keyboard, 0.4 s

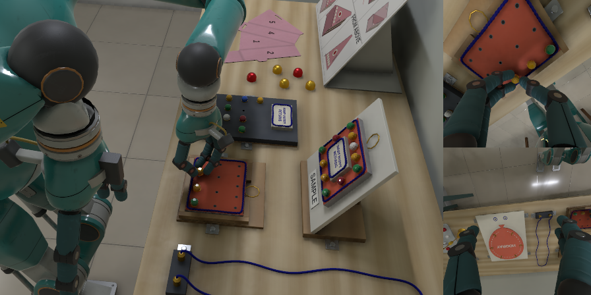R -132 480 365, 0 100 0, 15 0 99, 126, tips 0 -75 146, 12 74 147, -12 74 147. L -20 701 702, 0 100 0, -78 0 -63, 6, tips 0 12 145, 12 -12 146, -12 -10 146. Base. Camera 744, 2 68 74, 100 -3 0

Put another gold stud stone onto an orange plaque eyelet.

L> f6 x2
